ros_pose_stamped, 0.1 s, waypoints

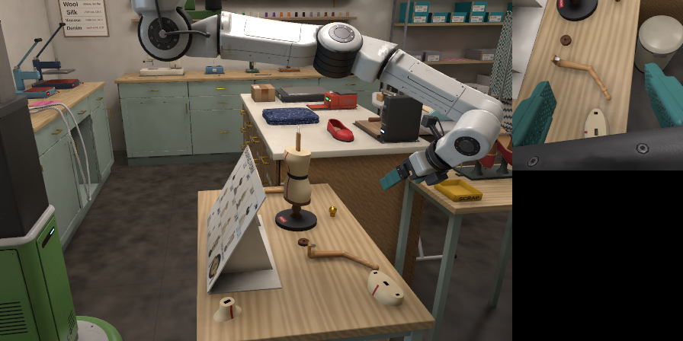R 863 -118 290, -20 70 -68, 96 26 0, 91. Base. Camera 382 -947 654, 14 93 -35, 99 -15 -1
pose: {position: {x: 0.8626, y: -0.1176, z: 0.2898}, orientation: {x: -0.557, y: -0.729, z: -0.240, w: 0.318}}
gripper: {position: 0.0907}
base: {forward: 0.0000, left: 0.0000, turn_left: 0.000}

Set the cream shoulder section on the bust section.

pose: {position: {x: 0.8607, y: -0.1196, z: 0.2778}, orientation: {x: -0.556, y: -0.730, z: -0.240, w: 0.317}}
base: {forward: 0.0002, left: -0.0006, turn_left: 0.000}
